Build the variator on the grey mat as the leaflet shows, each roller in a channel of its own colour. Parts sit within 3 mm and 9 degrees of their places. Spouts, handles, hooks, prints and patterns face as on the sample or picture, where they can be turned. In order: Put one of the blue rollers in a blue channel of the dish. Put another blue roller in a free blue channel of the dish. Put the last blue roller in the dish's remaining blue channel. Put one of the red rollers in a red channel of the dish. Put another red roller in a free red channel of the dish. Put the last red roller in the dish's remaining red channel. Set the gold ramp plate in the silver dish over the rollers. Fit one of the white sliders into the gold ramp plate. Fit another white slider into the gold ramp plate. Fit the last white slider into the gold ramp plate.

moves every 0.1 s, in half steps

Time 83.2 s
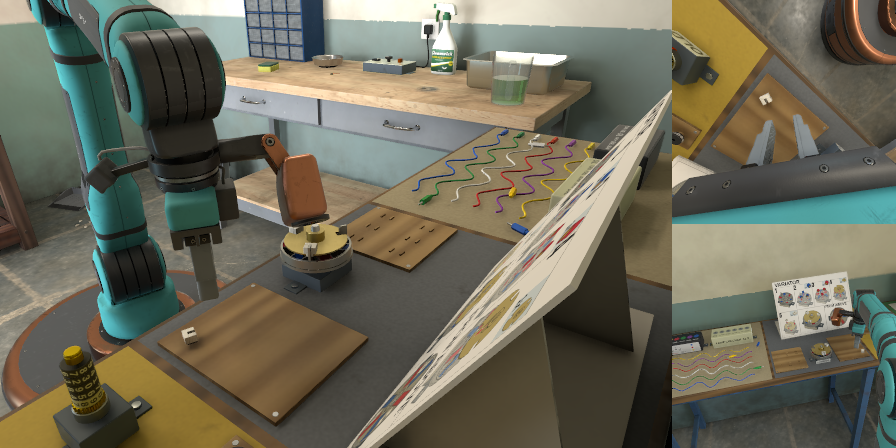C526 R459583362500600501467500594026

R470536458498464499500
hold
hold
hold
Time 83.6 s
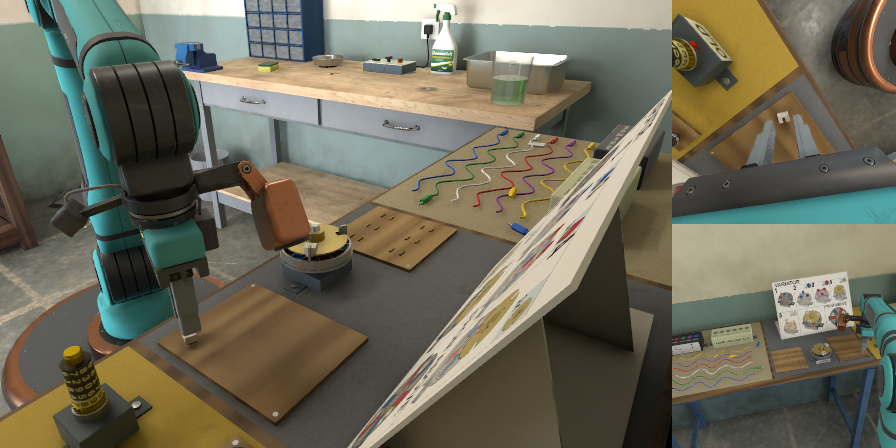C526 R455587356501600500453500588026

R499498502
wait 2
R499504502
R499512502
R499520502
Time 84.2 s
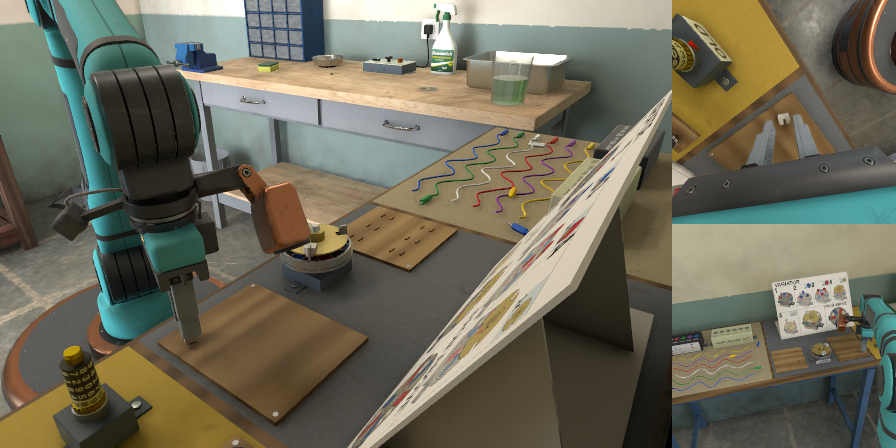C526 R455589356501600500453500588026

R499522502
R499518502
R499512502
R499506502
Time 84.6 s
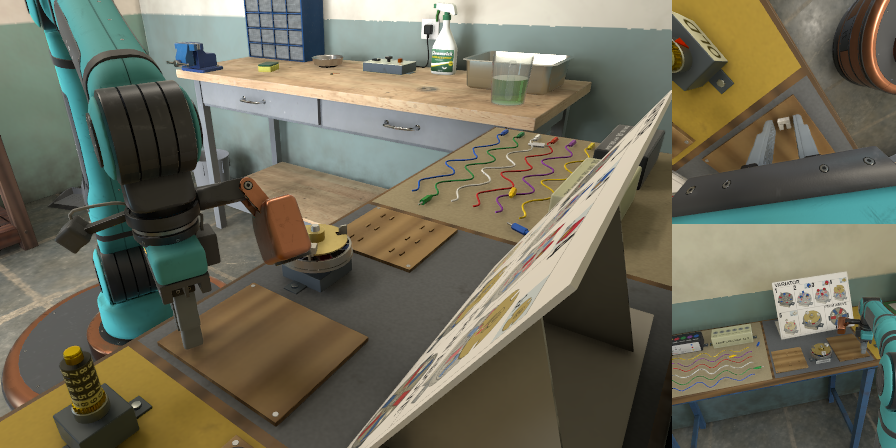C526 R455592356500600500453500588026

hold
hold
R499498504500500500483
hold
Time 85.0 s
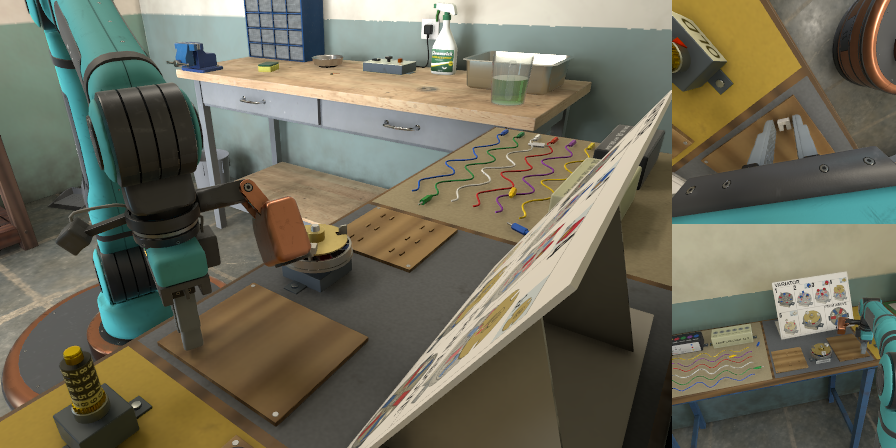C526 R455592356501600500453500588025

hold
R499498502
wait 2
R499490502
R502478505
R515448518500502500500
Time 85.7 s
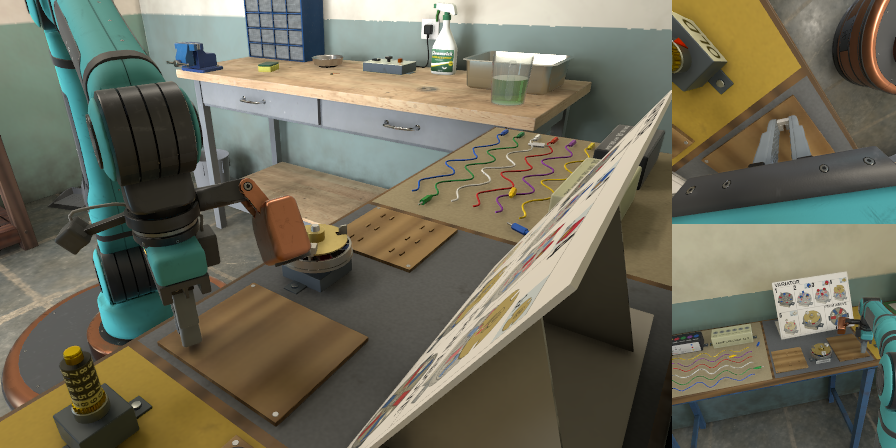C526 R455591356500600500453500588015

R534420535500504500500
R563398562500506500500
R590396588500506500500
R612416609500508500500
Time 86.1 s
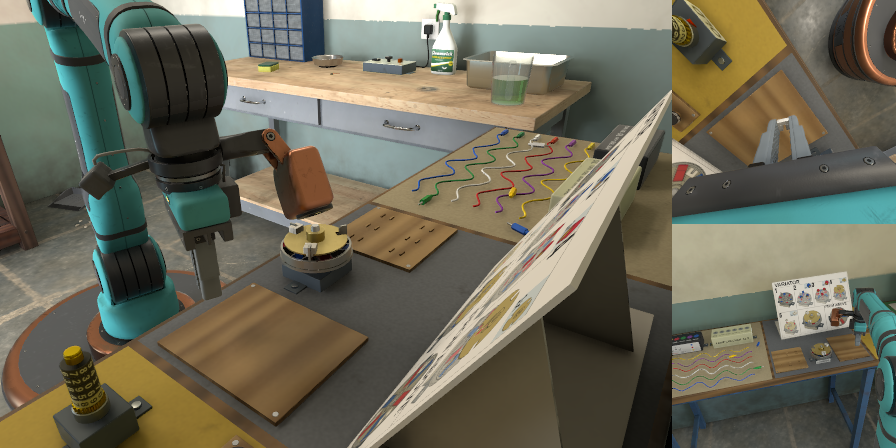C526 R463578363500600500455500589015

R626444620500508500500
R630470626500510500500
R630488626500510500500
R618496617501510498500
